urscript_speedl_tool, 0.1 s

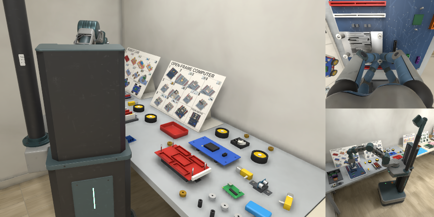R -364 480 1513, 0 100 0, -99 0 14, 8, tips 0 -12 157, 13 0 157, 0 15 157, -13 0 157. Base. Camera 558, 2 39 92, 100 -5 0

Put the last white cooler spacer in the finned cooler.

speedl(in_tool([0.000, 0.001, 0.011, 0.00, 0.00, 0.00]), a=5)
rq_move(255)
set_thumb([0.000, 0.000, 0.000])
set_index([0.000, 0.000, 0.000])
set_middle([0.000, 0.000, 0.000])
set_ring([0.000, 0.000, 0.000])
set_base([0.000, 0.000, 0.00])
